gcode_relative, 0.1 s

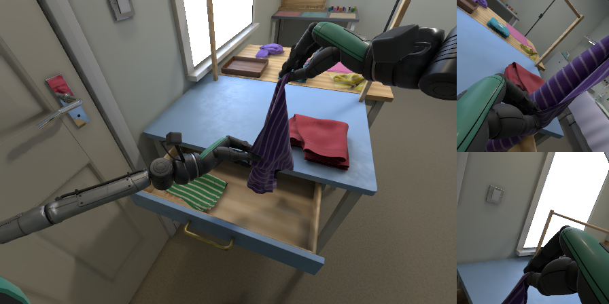R 536 14 1117, 26 64 -72, 69 40 60, 0, tips 11 40 125, 17 49 125, 4 50 127, -13 47 122, -27 49 109. L 502 55 924, 5 -98 -17, -100 -4 -3, 0, tips 14 -44 125, 22 -54 126, 4 -52 126, -13 -47 122, -28 -49 109. Base. Head 14 36. Camera 150 22 1277, 69 20 -69, 24 -97 -4

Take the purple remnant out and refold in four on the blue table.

T1 G91 G1 X-0.4 Y-0.5 Z-1.5 A-0.5 B-0.1 C-1.5 S0.0
T2 G91 G1 X3.6 Y5.2 Z3.1 A2.2 B-1.0 C-2.0 S0.0
